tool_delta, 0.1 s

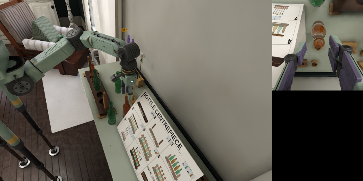R -8 575 558, 0 100 0, -42 0 91, 43. Base. Camera 781, 4 70 71, 100 -6 0

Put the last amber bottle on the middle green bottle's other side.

R502502522500500500500
